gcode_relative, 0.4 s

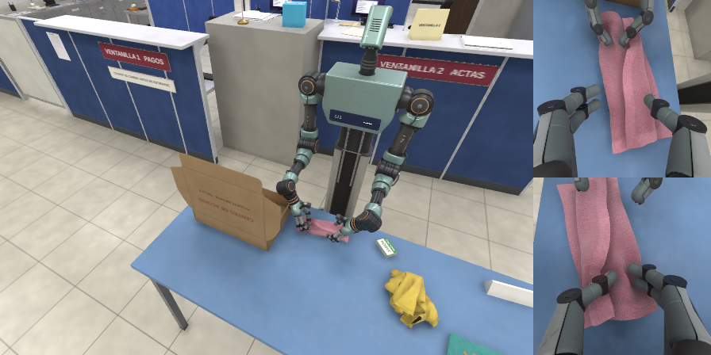R 443 -66 23, 8 58 -81, 100 -3 7, 18, tips 0 -15 145, 12 16 146, -12 24 146. L 439 60 50, -17 -57 -80, -98 6 17, 60, tips 0 39 145, 12 -38 146, -12 -38 147. Base. Camera 1291 158 1122, -66 -35 -67, -45 89 -2

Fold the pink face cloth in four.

T1 G91 G1 X0.0 Y0.0 Z0.0 A0.0 B0.0 C0.0 S20.0
T2 G91 G1 X-13.1 Y-13.1 Z4.2 A-0.9 B4.1 C-1.5 S60.2
